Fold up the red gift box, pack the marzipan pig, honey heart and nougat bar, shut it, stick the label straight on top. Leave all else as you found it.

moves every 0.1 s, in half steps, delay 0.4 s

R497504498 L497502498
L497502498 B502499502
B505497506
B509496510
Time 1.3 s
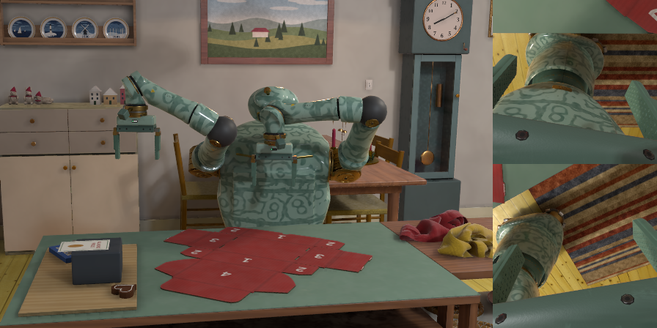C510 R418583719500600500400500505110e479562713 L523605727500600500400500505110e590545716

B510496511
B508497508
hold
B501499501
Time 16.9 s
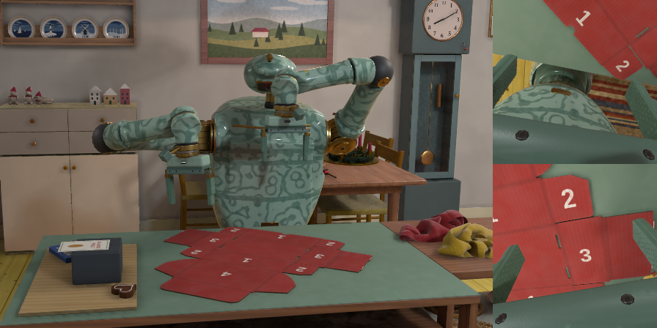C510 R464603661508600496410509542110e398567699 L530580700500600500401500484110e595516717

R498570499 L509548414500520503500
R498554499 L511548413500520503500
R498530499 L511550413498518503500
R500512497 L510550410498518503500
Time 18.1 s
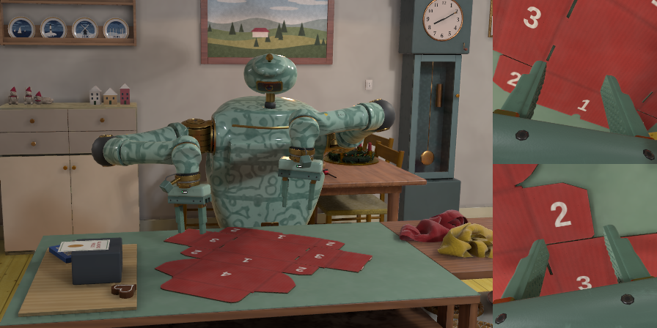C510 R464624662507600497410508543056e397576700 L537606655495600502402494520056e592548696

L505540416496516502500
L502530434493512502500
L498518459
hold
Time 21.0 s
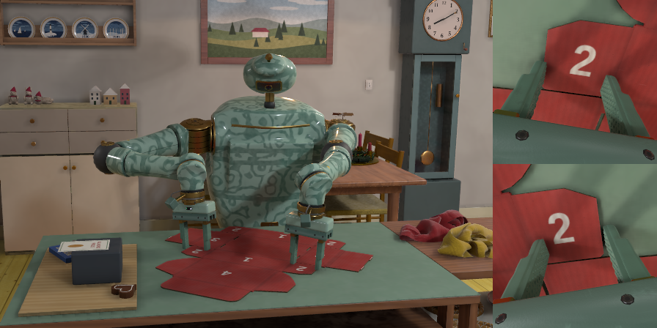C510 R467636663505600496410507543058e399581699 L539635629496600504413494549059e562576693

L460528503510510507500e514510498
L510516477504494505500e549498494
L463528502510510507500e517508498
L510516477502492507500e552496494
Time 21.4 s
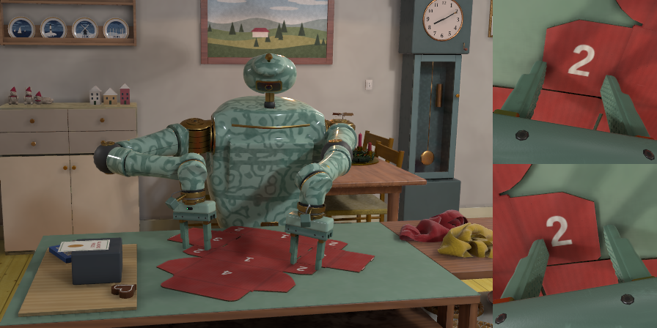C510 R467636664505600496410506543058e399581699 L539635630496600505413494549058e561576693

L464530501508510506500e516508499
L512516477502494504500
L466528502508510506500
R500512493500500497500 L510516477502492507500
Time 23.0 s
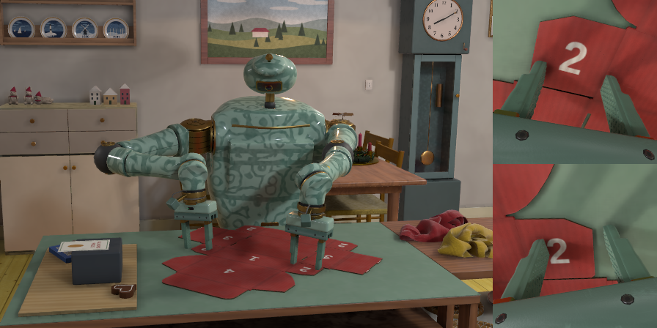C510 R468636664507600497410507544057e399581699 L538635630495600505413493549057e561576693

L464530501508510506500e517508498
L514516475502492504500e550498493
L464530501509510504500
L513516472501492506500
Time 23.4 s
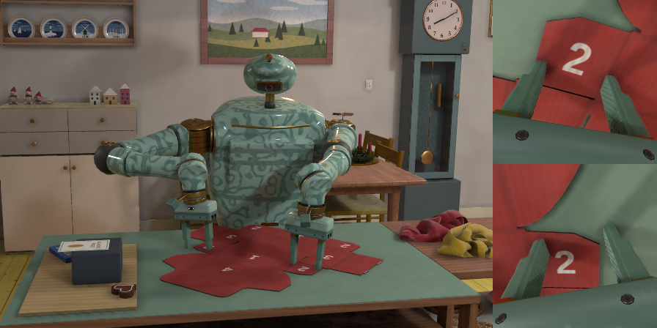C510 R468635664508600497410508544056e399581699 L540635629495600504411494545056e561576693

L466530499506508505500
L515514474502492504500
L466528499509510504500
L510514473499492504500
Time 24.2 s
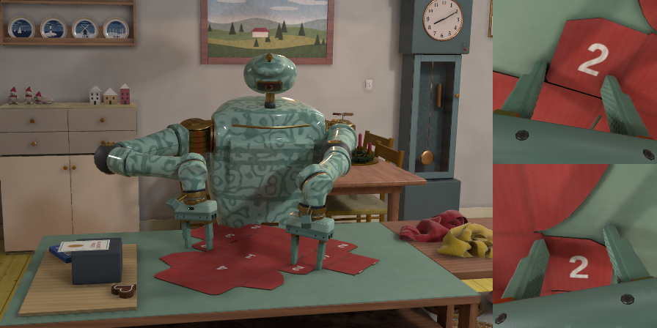C510 R468635664507600497410508544057e399581699 L540636630495600506413493549059e560577693

R494472498 L511466476501486506500e568468489
R502452511500506500500 L521448488502498504500e587454491
R509444532500512500500 L505444506503512502500
R510440550500518500500 L497438508500520503500
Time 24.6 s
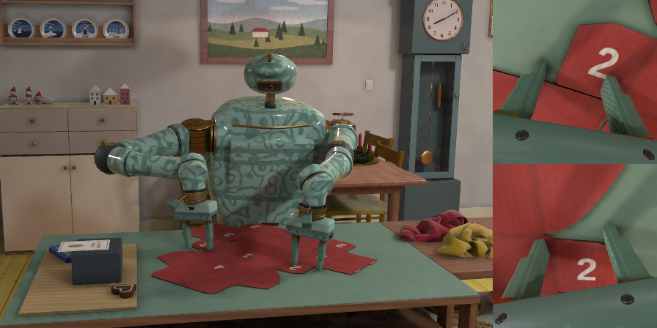C510 R468635664507600497410508544057e399581699 L539636630496600505413494549058e562577693

R513444560500522500500 L494440505500524503500
R513454552501520498500 L494450501500520500500
R508468539503516500500 L494464498500516500500
R501486518 L494484495
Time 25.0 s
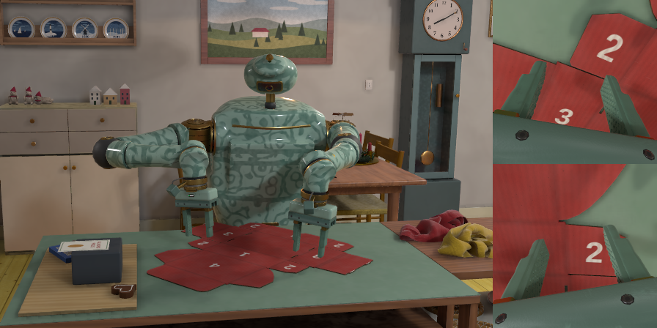C510 R469625667508600496413509548056e397576699 L542625630493600505412492547056e570570691

hold
R500504497
hold
hold
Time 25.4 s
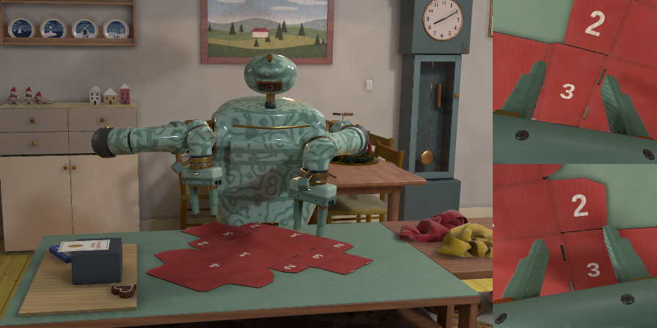C510 R472615678507600494420509559056e397569700 L541614632493600505420492559056e574563692

hold
R498506496 L496506489
L494508488
hold
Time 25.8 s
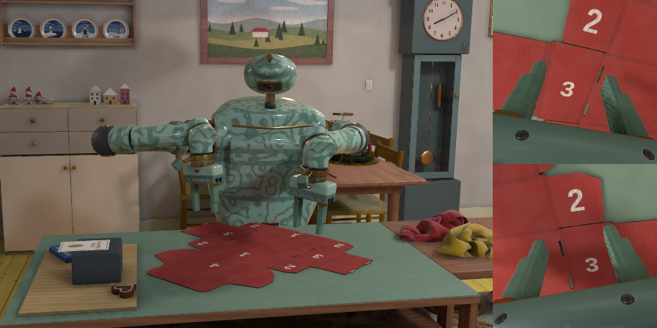C510 R472613680507600495421508560056e397569700 L541613632493600505421491561056e574563692

hold
L498504489
hold
R498506496 L496506489
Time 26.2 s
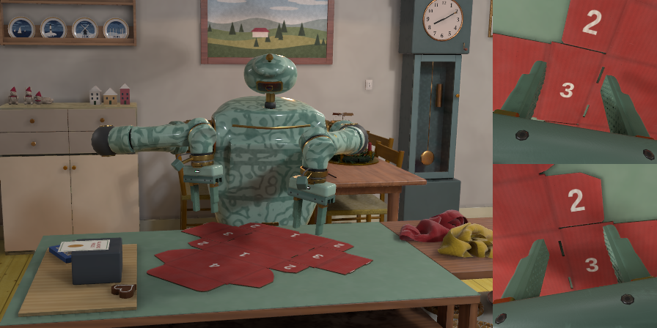C510 R472613680507600495421508560056e397569700 L541613632493600505421491561056e573563692

R498518496e513498482 L496518489e542520494
R498536496e512508477 L497536490e552550487
R498550493e512518474 L498552489503500500500e559564484
R499554494e512524474 L498554489e560564483
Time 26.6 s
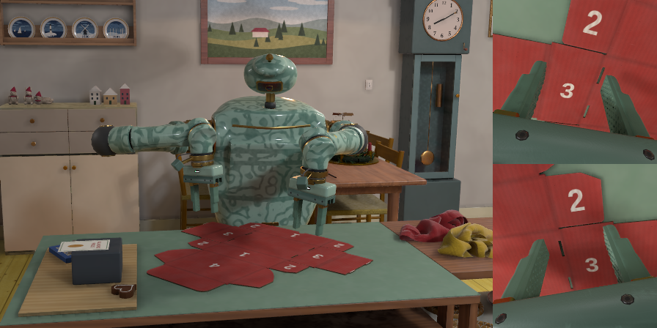C510 R472613679507600495421508560056e397569700 L541614632493600505421491561056e573564692

R497548498e510528473 L498548493e562560484
R498536499e512524474 L498534496e561550486
R498522499e512510477 L498516496500500500500e554530491
R498508499 Le540510500
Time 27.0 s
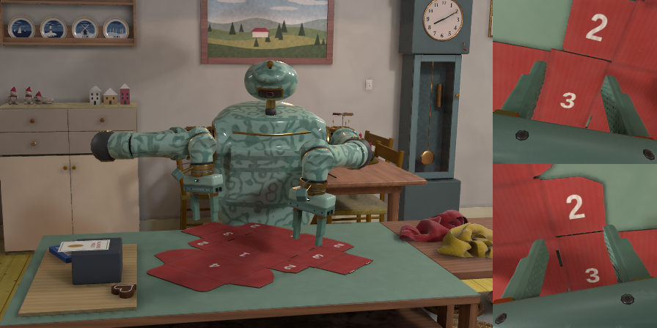C510 R472621679507600495421508560056e396573699 L541622632493600506421491561056e576573689

L496500495500500500500
L495502496
hold
hold
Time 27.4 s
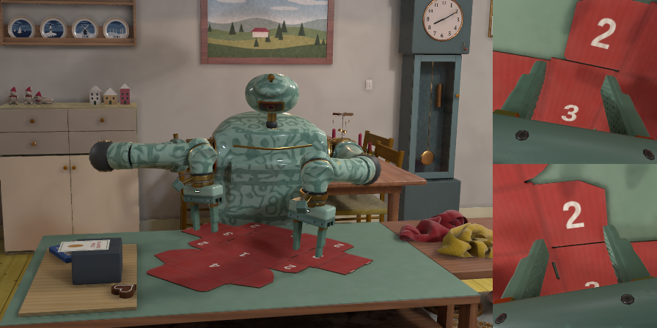C510 R472627679507600495421509560056e396580697 L541628632493600506421491560056e582584686

R494520501500502500500 L481518486500502500500
R490532503500506500500 L464532481500504500500
R490538500 L460538477500504500500
R493536500501504498500 L467536478498504499500
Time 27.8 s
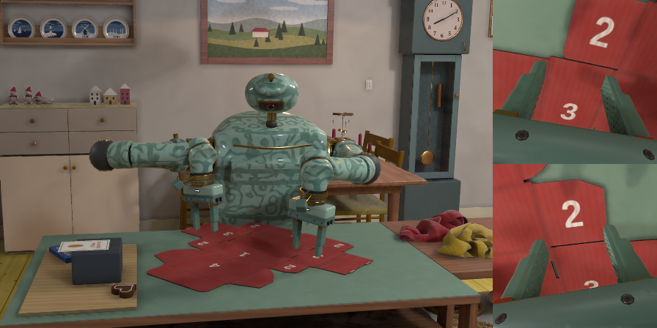C510 R472627679507600495421509560056e396579697 L541627632493600506421491561056e582583686

R497530500 L480528483
R500522497 L490522490
R500514497 L496516492
R498512496
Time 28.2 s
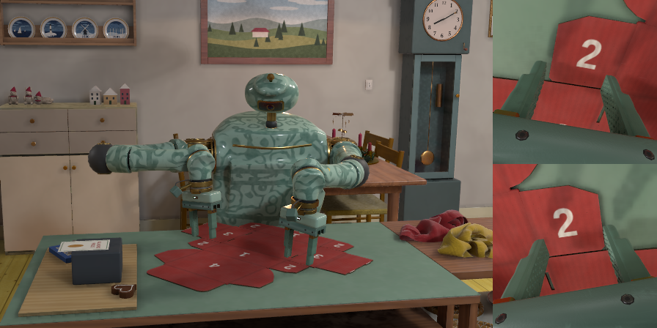C510 R471633680506600495423508563056e395581698 L535633630493600506423491563056e574586685

hold
L497508490502500501500
hold
R499512494 L497512490
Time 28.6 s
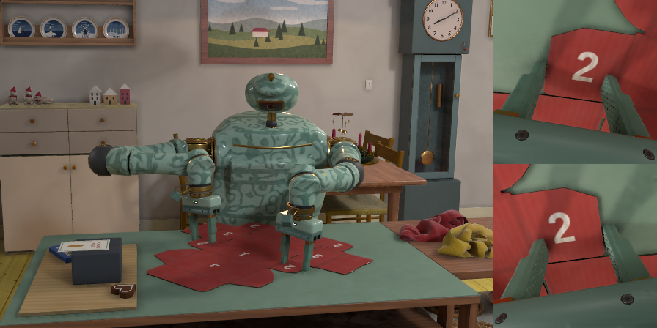C510 R471635681506600495423508563056e395583698 L533636629494600505423492563056e571587686

R499514494 L497514490
hold
hold
R503512492 L492512494
R506512489 L487512498
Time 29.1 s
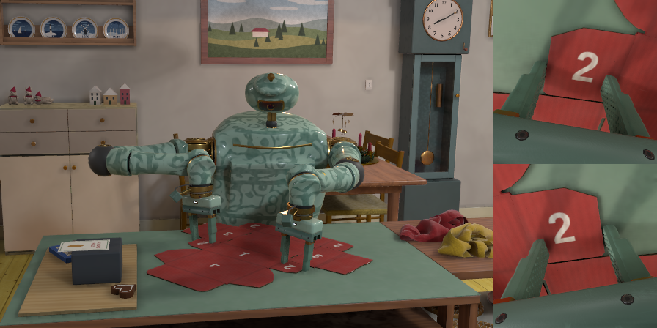C510 R471635681506600495423507564057e395583698 L533636629494600505423492563056e571588686

R509510484 L484510501
R512508484 L480508503
R512498484 L479498504
R509486484 L476486505
R510472483 L472474507
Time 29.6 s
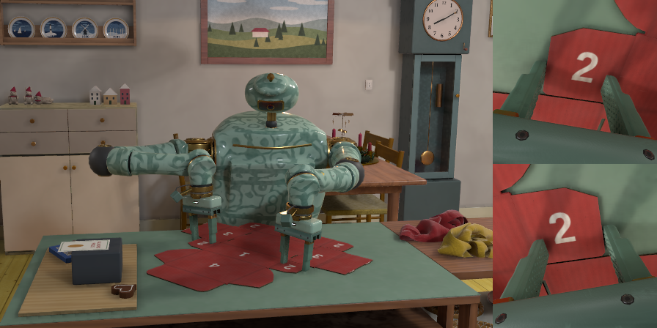C510 R471636681505600496423506563057e395583697 L533636629495600504423493563057e571588686

R513466480 L467468510
R518468476 L464470515
R522472474 L461476516
R524478471494500495500 L460484517
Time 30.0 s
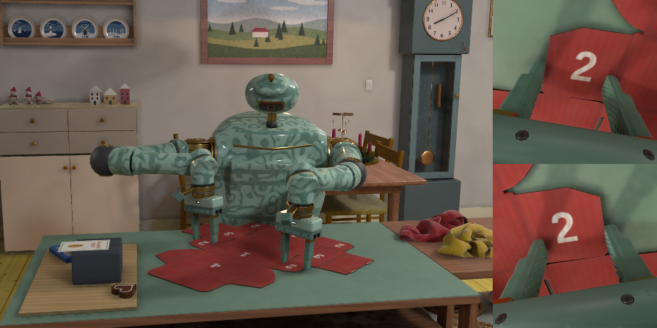C510 R472634680504600497423505564058e397582696 L534634629496600504422495563058e572587686

R520486473 L462494514
R501502488 L482510497
R482520504 L503526480
R473538512 L512542471
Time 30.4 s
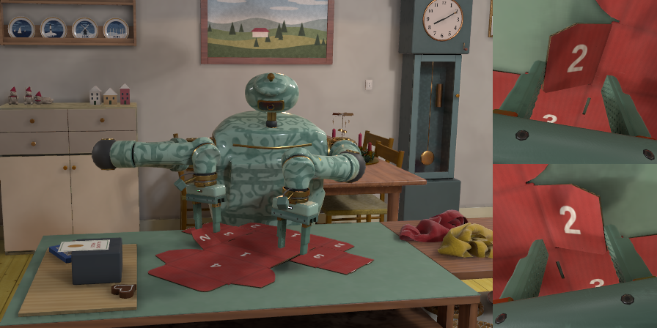C510 R474626678505600497423505564058e399577694 L531625632497600503422496563058e571582686

R475548516 L513552472
R483550512 L511554478
R488546506 L508546483
R492528501 L502528487
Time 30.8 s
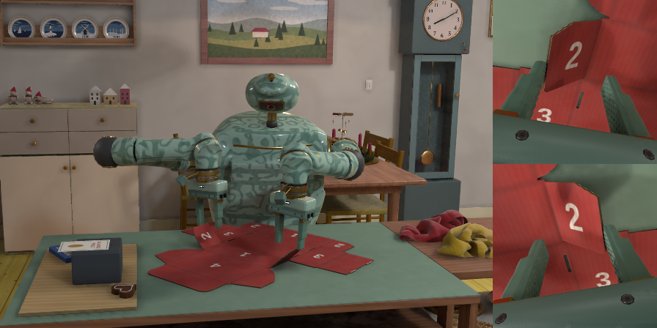C510 R474624677505600496423507564057e399577694 L530624632495600504423494563057e571581686

hold
hold
hold
R506504489 L488504496
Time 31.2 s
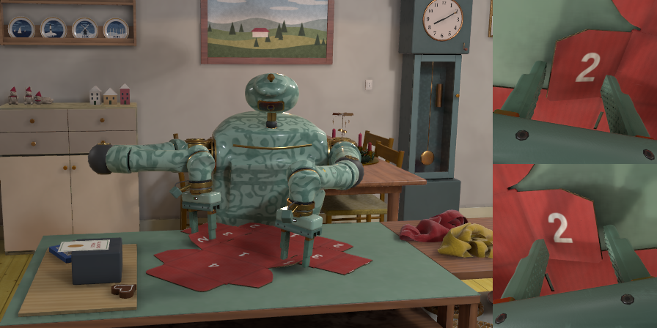C510 R471633680506600494423508563056e394582699 L533633629494600506423491563056e570587686

R512502484 L480502503
R512498484 L479496504
R510492483 L483492502
R510496467500494497500 L492498497502494501500
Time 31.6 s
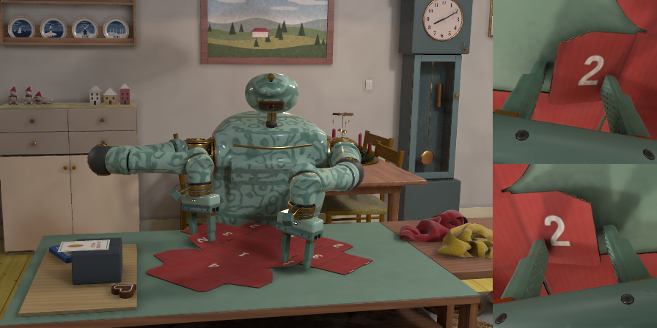C510 R470634681506600494423509563056e394583699 L533635629493600506423491563056e571587686

R507504450500486497500 L506506489502488504500
R508508443498484499500 L512510484502486504500
R510508440498482499500 L512512484503484502500
R510508440498482496500 L511510486505484504500
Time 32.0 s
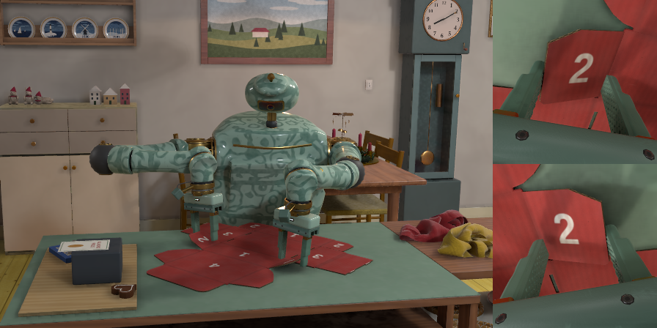C510 R472633679506600495423508564058e396581696 L532633630495600504423493563058e571586686

R512508441498482496500 L511510486504484505500
R513508442498482496500 L511510486504484505500
R515510444498482496500 L512512487504484505500
R515510444498484496500 L511512488502484504500
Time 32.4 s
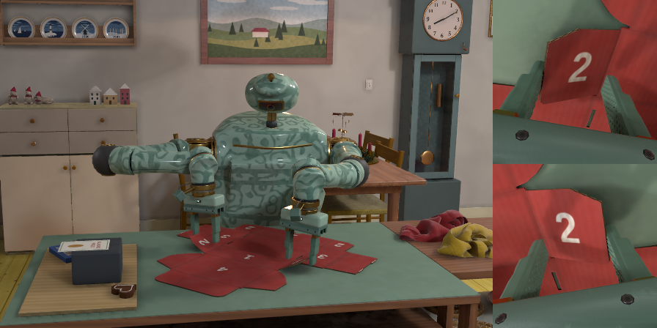C510 R473632671506600496417507556058e399582693 L536632628495600503417494555058e574586686

R516510442497484498500 L508510489502484504500
R518508443497482498500 L508510489504484505500
R519508444498482496500 L508510489504484505500
R521510446498482496500 L507510490502484504500
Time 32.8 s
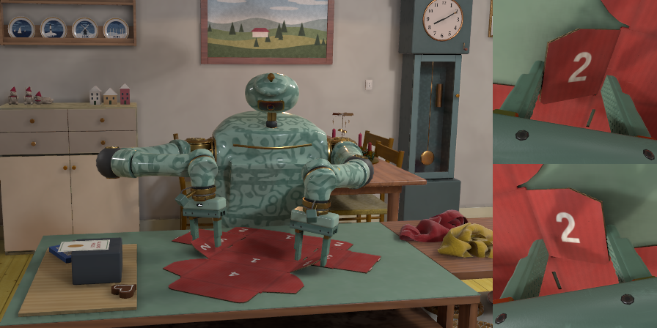C510 R474632659507600498410507543058e403583689 L543632626494600503410493542058e578586685

R522510447498482496500 L507510490502484504500
R522510447499482494500 L507510490504484505500
R524510448499482494500 L507512490504484505500
R526510449498482496500 L506512492502484504500
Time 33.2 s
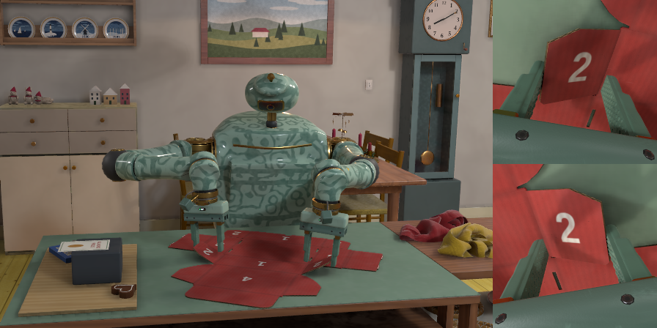C510 R476632648507600498405507531058e409584684 L549632625493600502405493530058e582586686

R527510448500482497500 L506510495502484504500
R528510449500482497500 L505510494502484504500
R529510452499482494500 L505510494504484505500
R529510452499482494500 L505510494502484507500
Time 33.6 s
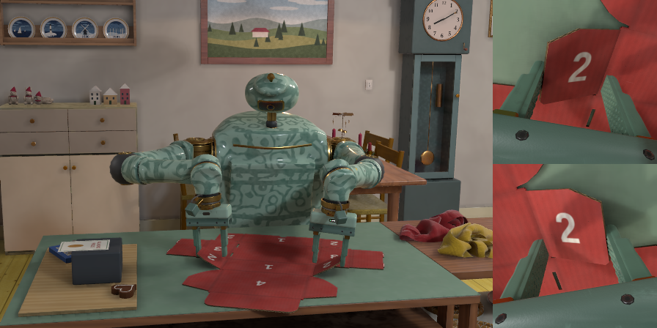C510 R479632637507600499402507519058e415585679 L554632624493600501402493517058e585585686

R532510451500482497500 L505512494501484506500
R534510451500482497500 L504512495502484504500
R533510452499482494500 L504510495502484504500
R532510454499482494500 L501510496502484504500
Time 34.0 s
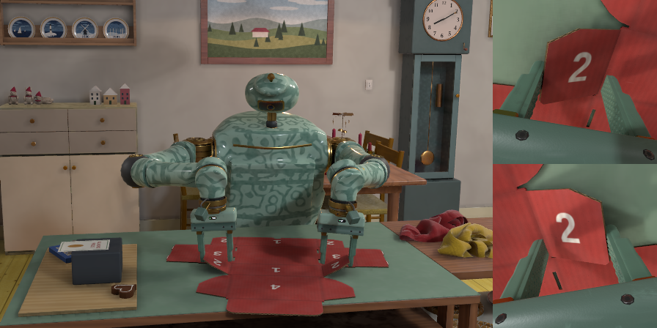C510 R482632628507600500400507507058e424586674 L559632623494600500400494506058e589585686

R534508458499484494500 L501510496502486504500
R534492475499490494500 L496510495501492506500
R536476492500496493500
R544468501502498484500
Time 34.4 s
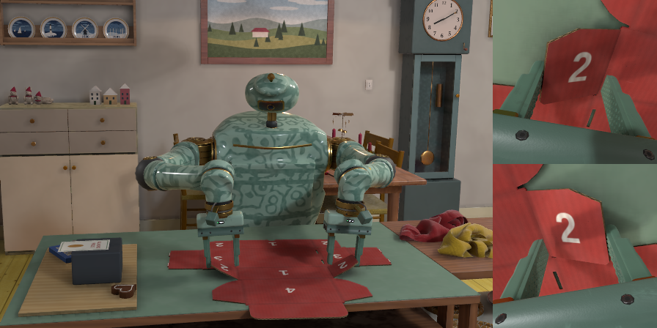C510 R487632617507600501401507493058e435587670 L563632624493600499401493491057e594585687

R550466503503498472500
R550468503504500468500
R551476506505500466500
R552488507505500466500
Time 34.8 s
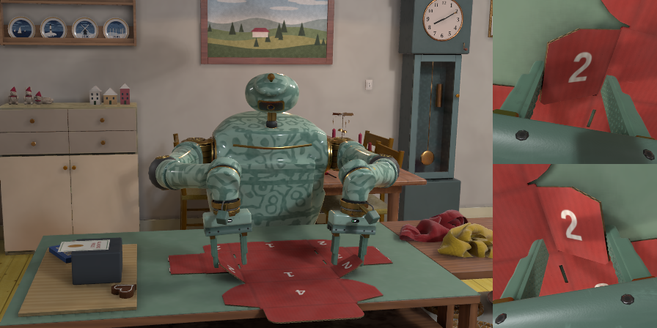C510 R492628612508600502401508485057e444585668 L565633624493600498402493484057e596585688

R549500504505500466500
R546510502506500465500
R542518504507500468500 L495500494
R535530504506500472500 L488486493
